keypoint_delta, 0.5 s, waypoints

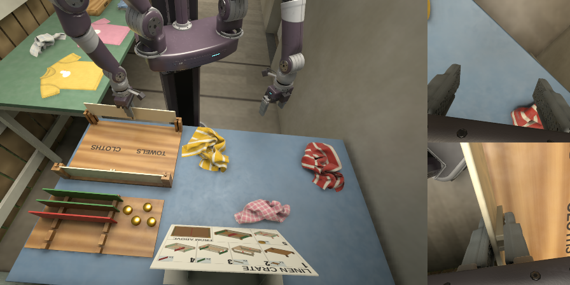R -346 722 636, -1 100 0, -9 0 -100, 18. L 294 621 604, 0 100 0, 89 0 46, 94. Base. Camera 1644, 5 83 55, 100 -6 0

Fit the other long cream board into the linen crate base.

R500512500499500482502500517 L500500500500500500500500500 B500500500
